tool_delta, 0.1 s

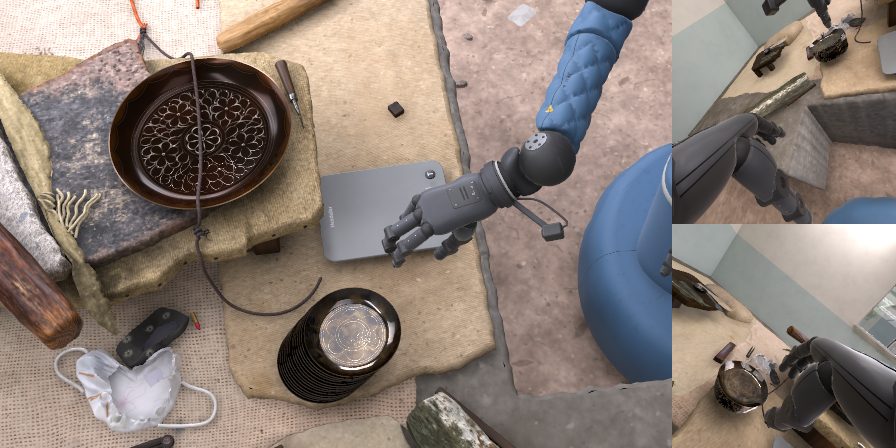R 22 1203 647, -43 90 -11, -86 -45 -24, 55, tips 17 11 124, 27 83 125, 6 83 124, -13 40 67. L 415 1252 671, 2 100 2, 64 -3 77, 96, tips 17 13 122, 29 -106 123, 6 -107 125, -18 -107 121. Camera 1420, -7 86 50, 100 8 0

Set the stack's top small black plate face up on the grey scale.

R499491518500500500501t500500500i500500500m500500500r500500499 L500502526497500500500
